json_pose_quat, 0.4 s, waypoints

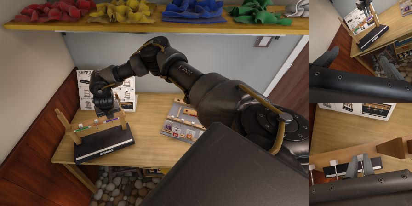R 636 -255 207, 34 -14 -93, -38 -93 0, 15. L 341 138 268, 75 -59 -30, -59 -40 -70, 110. Base. Head -45 46. Camera 107 -57 825, 49 -49 -72, -71 -71 0
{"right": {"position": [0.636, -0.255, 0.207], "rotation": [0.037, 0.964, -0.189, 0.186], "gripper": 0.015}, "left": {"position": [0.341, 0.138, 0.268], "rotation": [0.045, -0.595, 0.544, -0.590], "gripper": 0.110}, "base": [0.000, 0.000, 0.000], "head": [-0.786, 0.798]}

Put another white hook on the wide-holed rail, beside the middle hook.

{"right": {"position": [0.636, -0.255, 0.193], "rotation": [0.037, 0.964, -0.189, 0.183], "gripper": 0.000}, "head": [-0.788, 0.798]}
